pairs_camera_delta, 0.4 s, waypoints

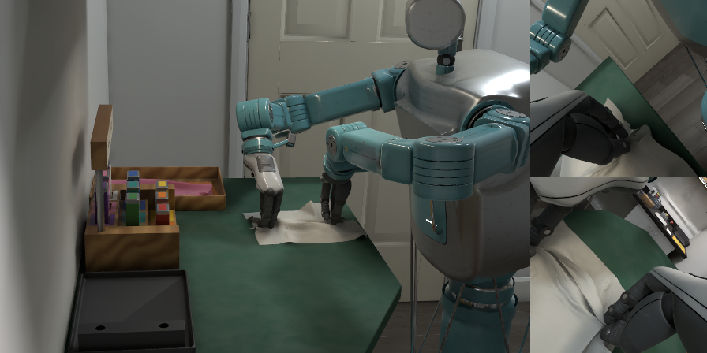R 2 93 1590, -10 95 31, 26 33 -91, 0, tips 17 32 124, 25 46 124, 5 46 125. L 142 87 1623, -4 95 32, 19 32 -93, 0, tips 16 -47 123, 21 -61 124, 4 -58 125. Base. Camera 1416, 4 -95 -32

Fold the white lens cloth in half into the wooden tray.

R: position x=+1 y=-2 z=+1 rotation rx=+0.1 ry=+0.1 rz=-0.2 thumb thumb_x=+1 thumb_y=+19 thumb_z=-6 index index_x=-5 index_y=-9 index_z=-4 middle middle_x=+0 middle_y=-6 middle_z=-3 | L: position x=-1 y=-4 z=-2 rotation rx=+0.0 ry=+0.0 rz=-0.1 thumb thumb_x=+1 thumb_y=-14 thumb_z=-6 index index_x=+0 index_y=+7 index_z=-2 middle middle_x=+0 middle_y=+8 middle_z=-4 | base forward=+0 left=+0 turn_left=+0.0
